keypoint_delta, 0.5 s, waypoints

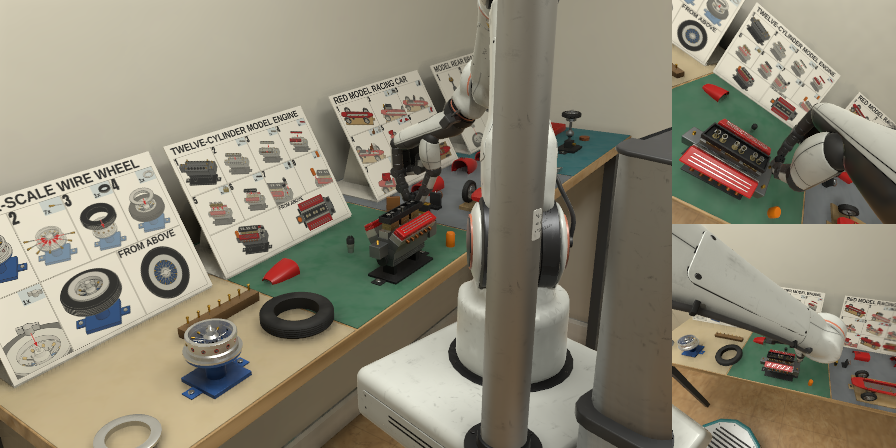R 140 506 1375, -6 100 4, -77 -7 63, 3, tips 22 49 176, 23 82 178, 10 64 89, -14 61 80, -31 59 72. Base. Camera 641, -2 38 92, 100 5 0

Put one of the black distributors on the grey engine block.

R502508500495500503502500497t503519494i503483494m500500500r499500500l501500501 B500500500
